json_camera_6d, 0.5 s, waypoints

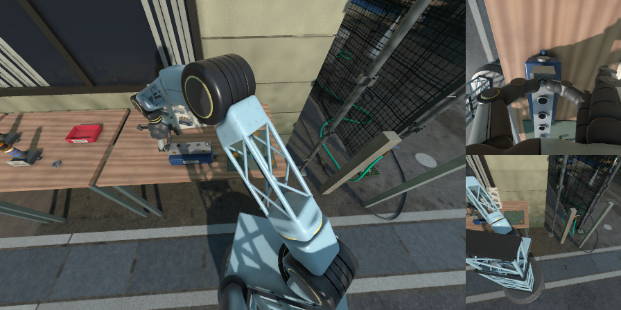R -355 -55 858, 0 59 81, -2 -81 59, 9, tips 0 -18 158, 30 108 170, 0 14 162, -30 95 176. Base. Camera 1626, 0 -57 -82
{"arm": {"position": [-0.355, -0.055, 0.858], "rotation": [-1.000, 0.013, -0.011, -0.017, -0.809, 0.587], "gripper": 0.009, "thumb": [0.000, -0.018, 0.158], "index": [0.030, 0.108, 0.170], "middle": [0.000, 0.014, 0.162], "ring": [-0.030, 0.095, 0.176]}, "base": [0.000, 0.000, 0.000]}

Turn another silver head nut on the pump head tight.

{"arm": {"position": [-0.350, -0.061, 0.852], "rotation": [-1.000, 0.005, -0.004, -0.006, -0.810, 0.586], "gripper": 0.013, "thumb": [0.000, -0.020, 0.158], "index": [0.030, 0.108, 0.170], "middle": [0.000, 0.016, 0.162], "ring": [-0.030, 0.096, 0.175]}, "base": [0.000, 0.000, 0.000]}
